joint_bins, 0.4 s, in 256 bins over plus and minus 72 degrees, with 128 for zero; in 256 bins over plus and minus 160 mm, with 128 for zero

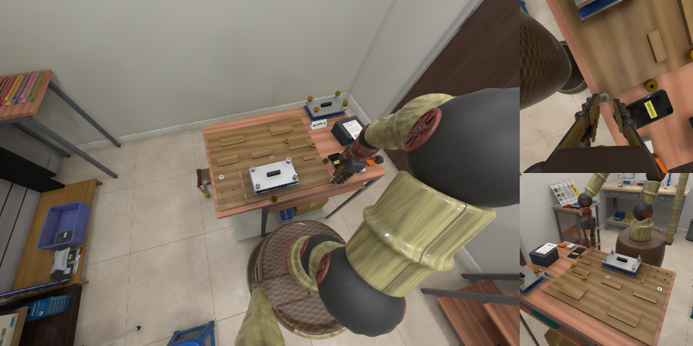R joints 40 -15 42 114 4 40 -115, 324 -231 46, 2 4 -100, 95 -32 0, 28. Torso joints 110. Camera 37 175 763, 46 -10 -88, -21 -98 0

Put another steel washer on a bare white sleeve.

127 127 128 129 124 126 126 54 128
